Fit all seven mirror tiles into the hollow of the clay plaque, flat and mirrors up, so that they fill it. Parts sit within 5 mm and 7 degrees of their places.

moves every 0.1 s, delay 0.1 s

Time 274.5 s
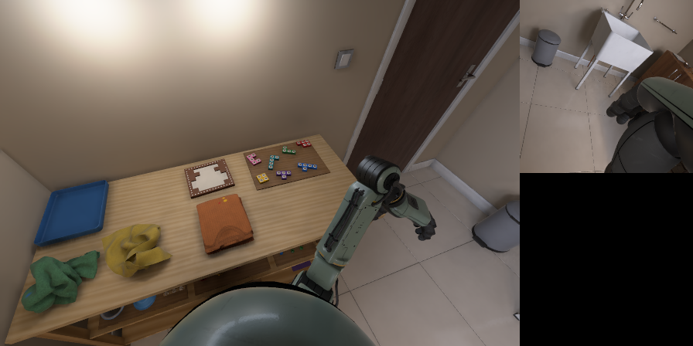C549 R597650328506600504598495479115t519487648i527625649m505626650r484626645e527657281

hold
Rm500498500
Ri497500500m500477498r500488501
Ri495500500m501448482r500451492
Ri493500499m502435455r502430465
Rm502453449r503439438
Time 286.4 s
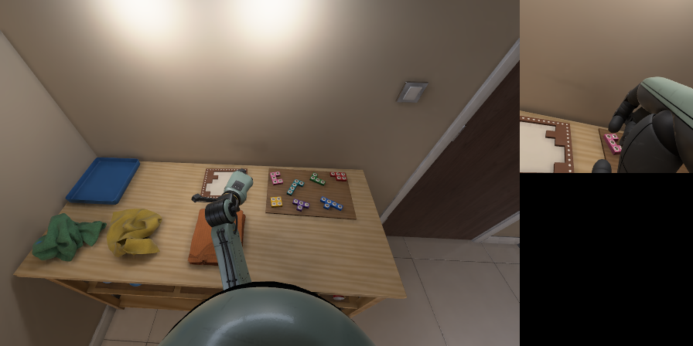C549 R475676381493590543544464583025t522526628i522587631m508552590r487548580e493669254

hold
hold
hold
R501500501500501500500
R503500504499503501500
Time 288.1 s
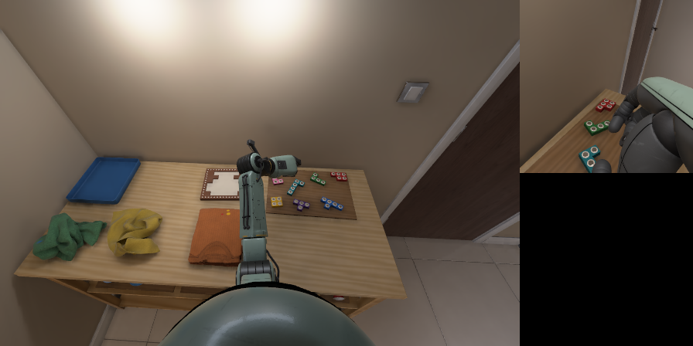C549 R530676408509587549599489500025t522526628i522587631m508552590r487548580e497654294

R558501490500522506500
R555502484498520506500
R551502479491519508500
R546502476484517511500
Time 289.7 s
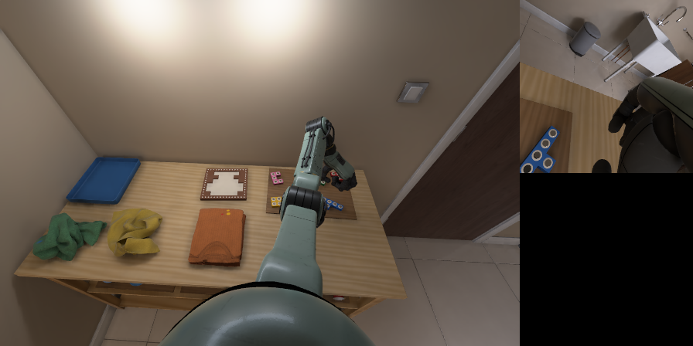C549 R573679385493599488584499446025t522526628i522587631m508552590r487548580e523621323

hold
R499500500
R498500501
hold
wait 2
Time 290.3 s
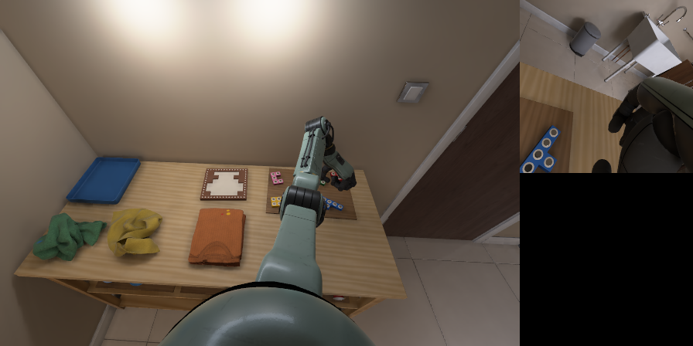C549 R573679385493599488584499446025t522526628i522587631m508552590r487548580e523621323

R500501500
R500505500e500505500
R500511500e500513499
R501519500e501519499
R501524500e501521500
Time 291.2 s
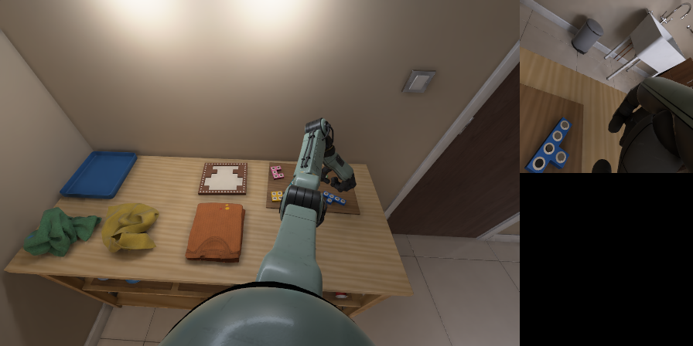C549 R573681385493599488584499446025t522526628i522587631m508552590r487548580e523622323

R500521500e500522500
R500522500e500522500
R500521500e500522500
R500519500e500522499
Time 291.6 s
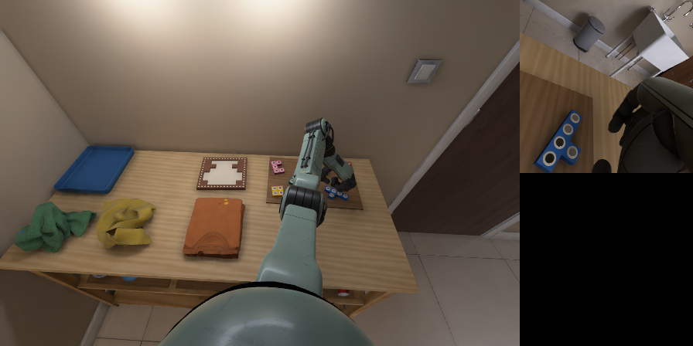C549 R573680385493599488584499446025t522526628i522587631m508552590r487548580e523621323

R500515500e500522499
R500508500e500513500
hold
hold
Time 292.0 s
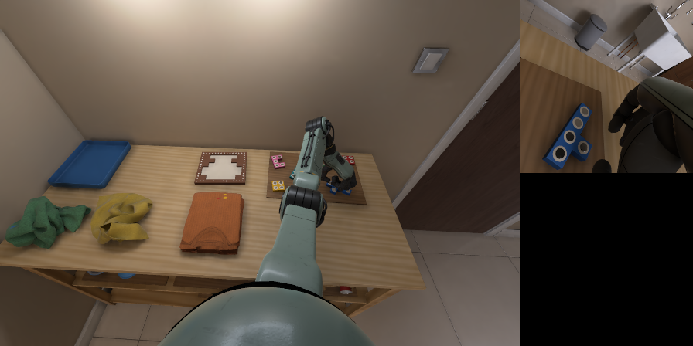C549 R573678385493599488584499446025t522526628i522587631m508552590r487548580e523621323

hold
hold
R499500501501499500500t500498501i499502500
R498500502502498499500t499494505i499506504
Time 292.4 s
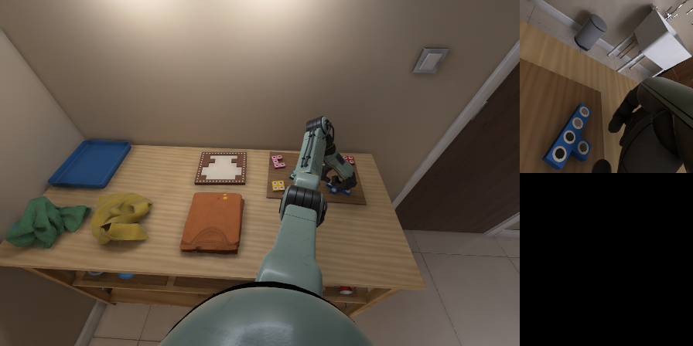C549 R573679385493599488584499446025t522526628i522587631m508552590r487548580e523621323

R497500504506495497500t495491511i498506508
R495500507509490495500t497492511i498505509
R492500509511486493500t497496507i499503506
R490500511512483491500t500499503i499503504
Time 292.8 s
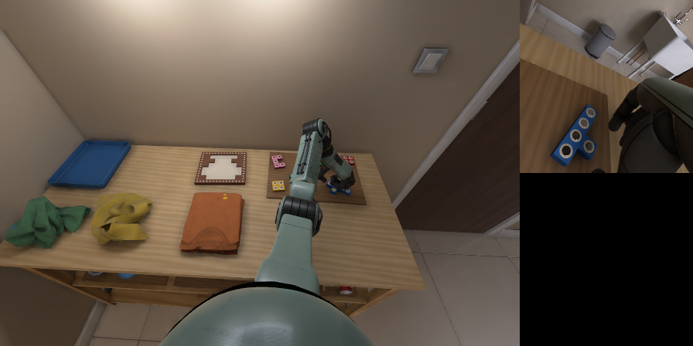C549 R572678388498600496588500453037t518517638i520594638m508552590r487548580e520629319

R487500514512479490500
R484500516512475489500
R480499516510472489500t501499500
R478499515506470489500
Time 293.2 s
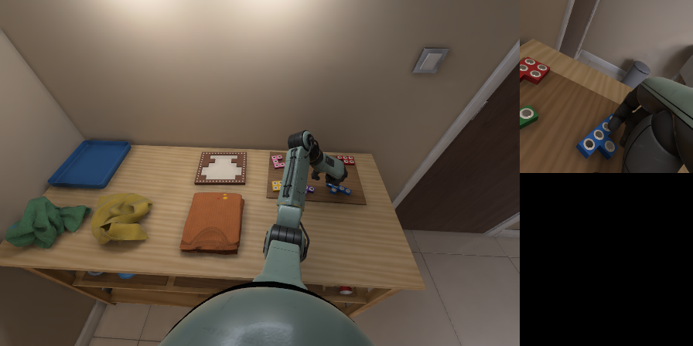C549 R566678396512598517599490488039t519516641i519597642m508552590r487548580e510648302

R476499514503470490500
R475500512500470490500
R474500510498470490500
R472500508497471490500
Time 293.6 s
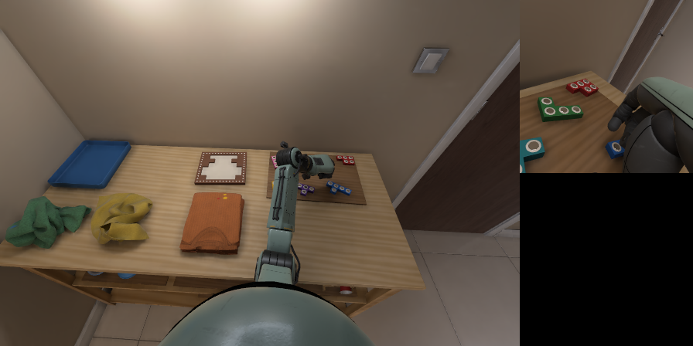C549 R557677401516596525593477527040t519515641i519597642m508552590r487548580e506654294

R472500505496471491500
R471501503496471491500
R471502500495471490500
R470503497493471490500
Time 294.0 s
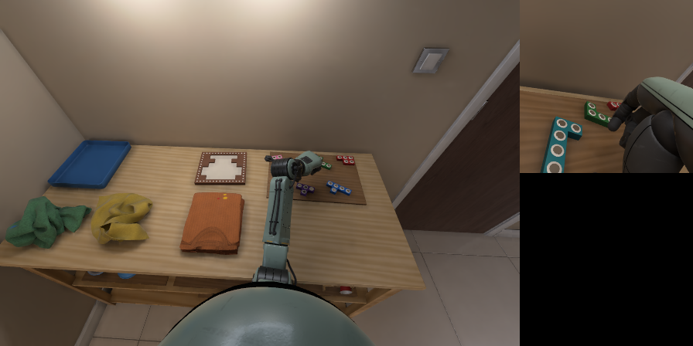C549 R545677404519595526569468565040t519515641i519597642m508552590r487548580e504659285

R470504495489471489500
R470505493485472487500
R472505491483475486500
R475504490481479486500
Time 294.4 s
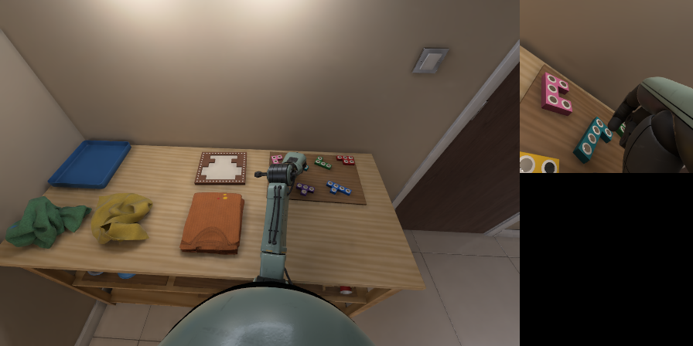C549 R532678402527594520528473592040t519515641i519597642m508552590r487548580e502661281

R479503491482483487500
R484503493486488489500
R490503495490493493500
R495501498494496497500
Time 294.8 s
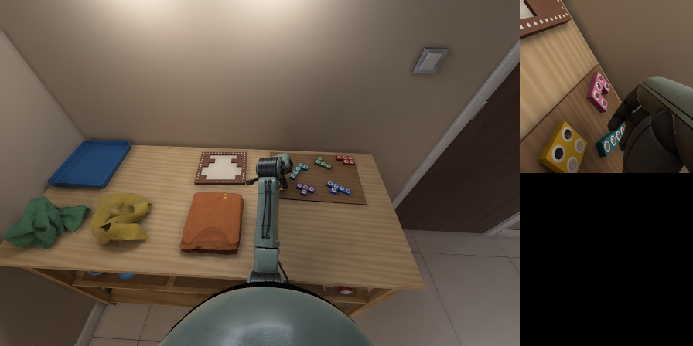C549 R523680397543590504498496600040t519515641i519597642m508552590r487548580e499660285

R498500499497498499500
hold
R499500500
hold
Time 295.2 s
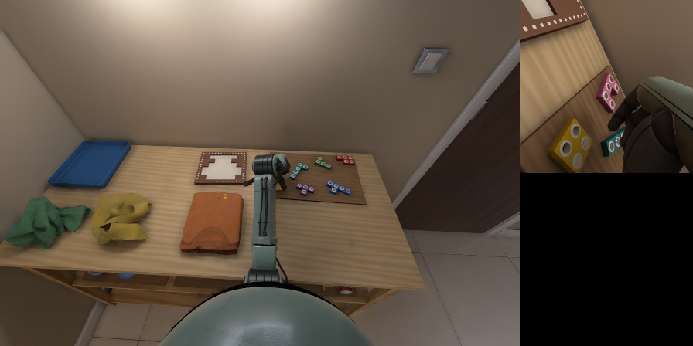C549 R522680396545589502495500600040t519515641i519597642m508552590r487548580e499659286

hold
hold
R501500500
R502500499
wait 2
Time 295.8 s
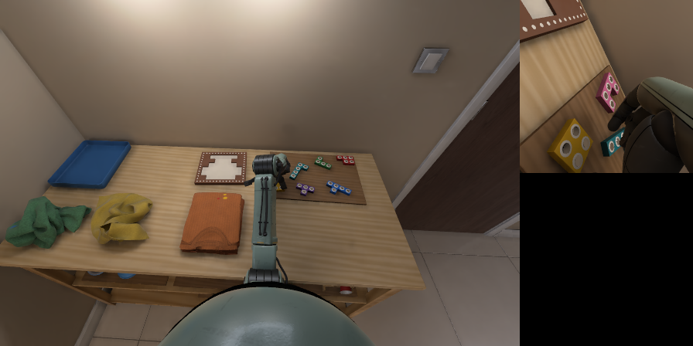C549 R523680396545589502496500600040t519515641i519597642m508552590r487548580e499659286

hold
R499503498
R498506496500499499500
R498510496501498499500
R499513497
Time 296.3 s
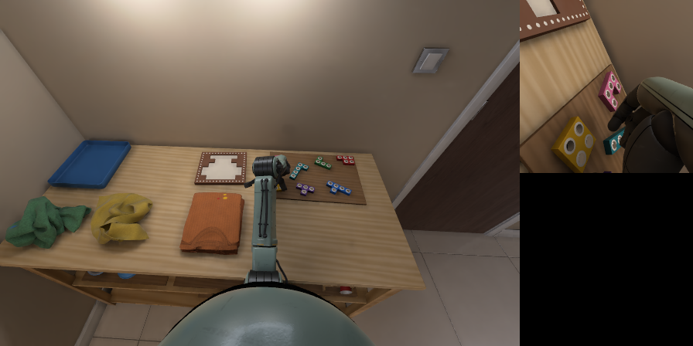C549 R522681395545589502495500600040t519515641i519597642m508552590r487548580e499660284

R500512498
R500507500
R500503500
hold
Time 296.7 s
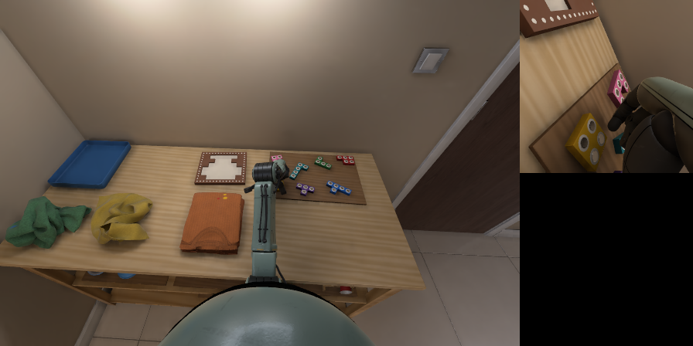C549 R522686395546589503494500600040t519515641i519597642m508552590r487548580e499661282

hold
R500500500
hold
R499500500
R499500500
hold
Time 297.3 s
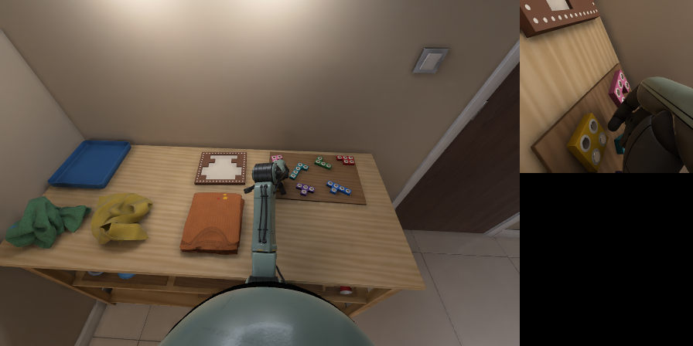C549 R522686395545589503494500600040t519515641i519597642m508552590r487548580e498661282

hold
R500501500
R500504500
R500506500
R500506500
R500505500
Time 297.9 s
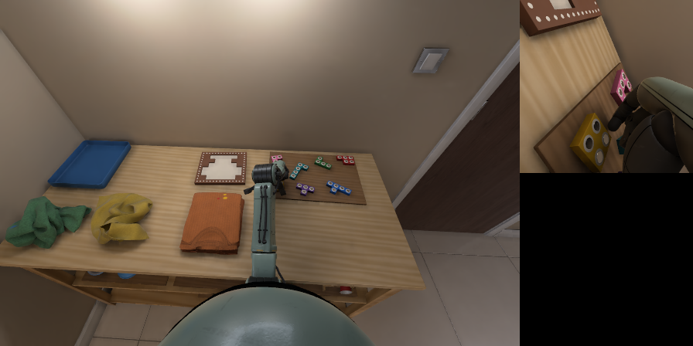C549 R522688395545589503494500600040t519515641i519597642m508552590r487548580e498661281

R500506499
R500500500
Rt502500500
hold
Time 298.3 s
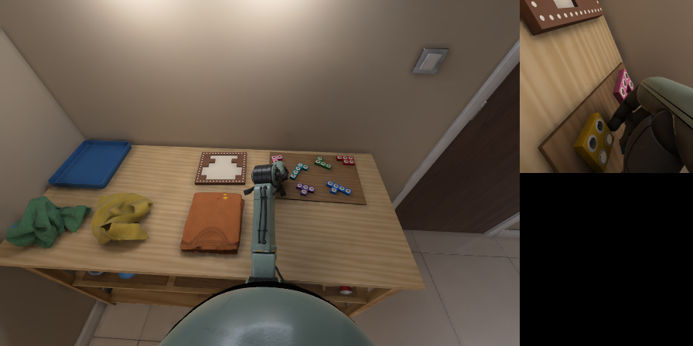C549 R522688395545589503494500600040t518516641i519597642m508552590r487548580e498661282

hold
hold
hold
R502503500t501503494i501497494
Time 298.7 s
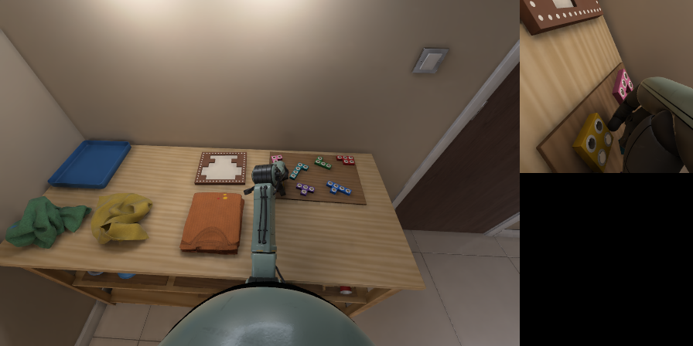C549 R522688395545589503494500600040t519516641i519597642m508552590r487548580e498661281

R504506499t502505492i502495492
R503506499t502505492i502496492
Rt502505493i501496493
Rt501504496i501496496
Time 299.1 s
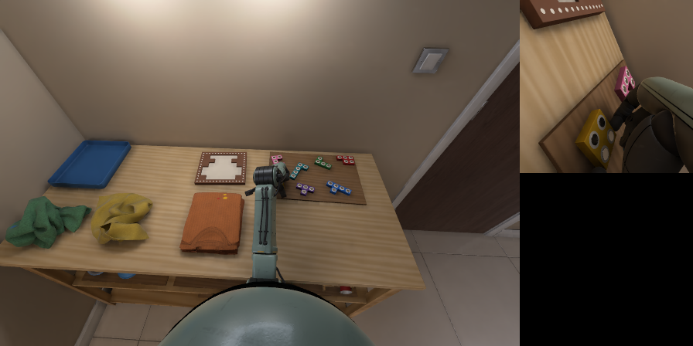C549 R523690394545589503494500600033t521520633i521592634m508552590r487548580e499662281

Rt501504497i501495498
Rt499500502i500498500m500500499
Rt499504502i500494500m500500497r500500497
R500499500t500509501i501491498m500499496r500500496
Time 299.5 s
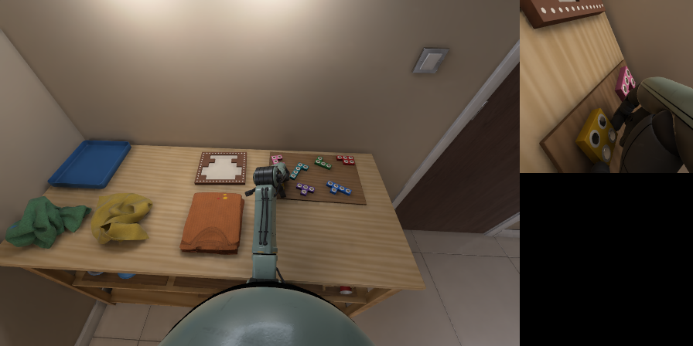C549 R523690394545589503494500600029t521522631i522589631m508553590r487548580e499662280

R500498500t501511499i501491498m500500496
R500494500t501511497i501491497m500500496r500500496
R500490500t501510497m500500496
R500486501500500501500m500500496r500500497
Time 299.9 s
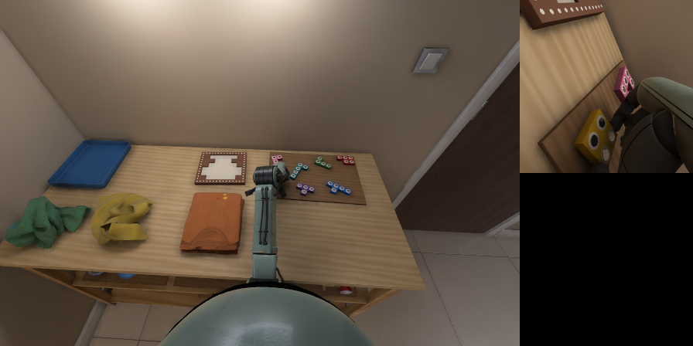C549 R523688394546589503494499600027t521524632i522588631m508552584r487548575e499661281

R499483502501499502500m500500496r500501497
R496480506504499504500
R492481510508498507500m500500496r500501497
R486484515513497512500
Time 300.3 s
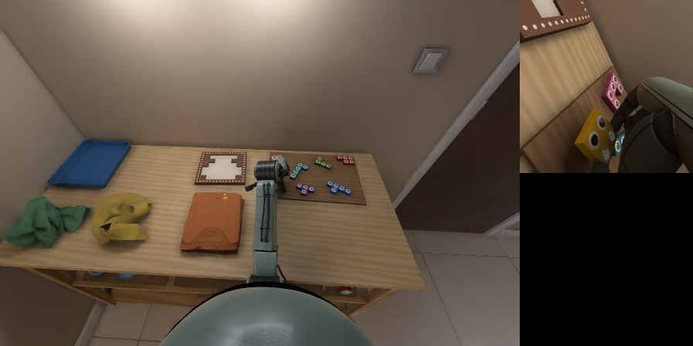C549 R521681397541591508493494600027t521524632i522588631m508552580r487549571e500661282

R481488520517497516500m500501497r500501497
R476492524519496518500
R471496526520496519500
R468499526518496517500m500501499r500502499
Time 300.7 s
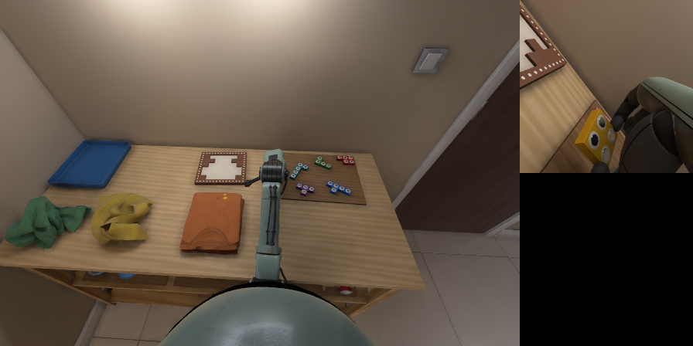C549 R513676406522593530491471595028t521524632i522588631m508553577r487550568e500662280

R467500524514497514500
R466501522509498510500
R465501521506499507500
R464500519504500505500
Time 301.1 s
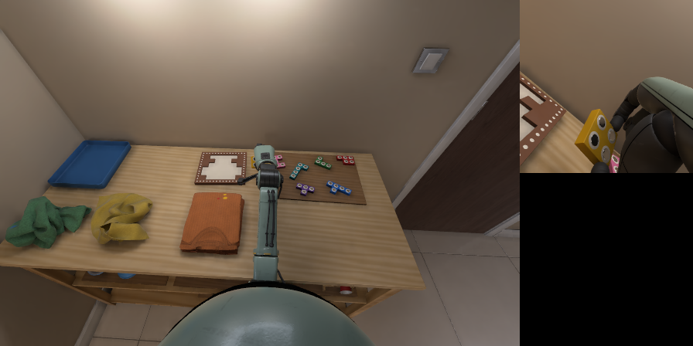C549 R496676419500587550496450587028t521524632i522588631m508554576r487552567e498661281

R464501516502500504500
R465500514501500504500
R466500512501500503500
R466500510501500503500
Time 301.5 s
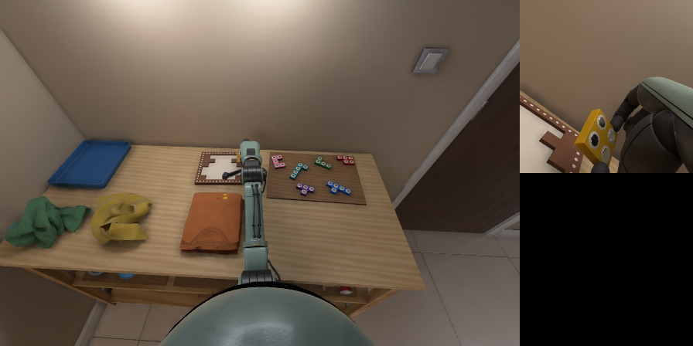C549 R482676425495585552499448586028t521524632i522588631m508554576r487552567e494659286

R466503507499500502500
R467503505495501498500
R468505503490503493500
R468506502485504487500
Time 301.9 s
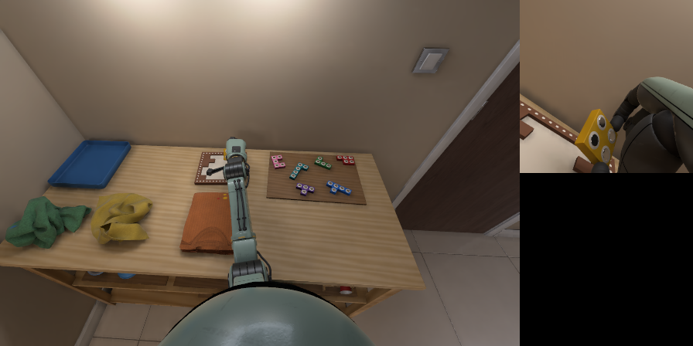C549 R465677429496588547500453588028t521524632i522588631m508554576r487552567e486654293

R470508501481505482500
R475506500481505481500
R481504498483504482500
R485503498484504484500
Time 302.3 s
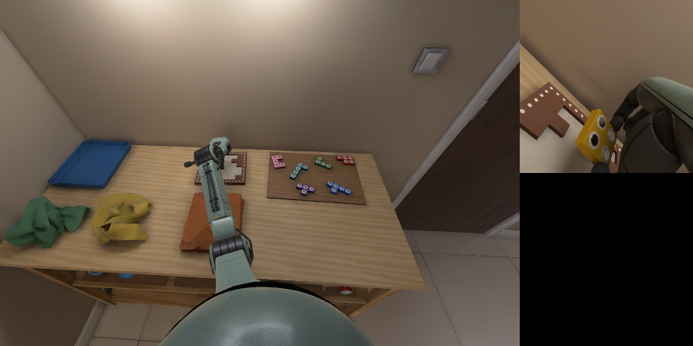C549 R455681429519595525498475597028t521524632i522588631m508554576r487552567e476645304

R489502498487504486500
R491502499489503488500
R493502499492502491500
R496500499495501495500
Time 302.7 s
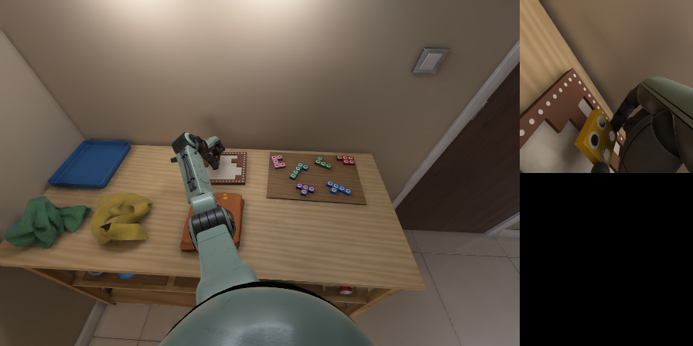C549 R451682427542591502501497600028t521524632i522588631m508554576r487552567e464626317

R498500499498500498500
hold
hold
hold
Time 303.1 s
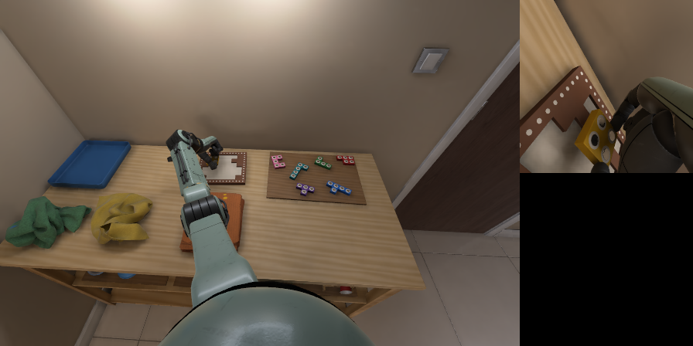C549 R450682427545589499502500600028t521524632i522588631m508554576r487552567e462624318

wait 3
R501500500
hold
Rt502510497i501492498
hold
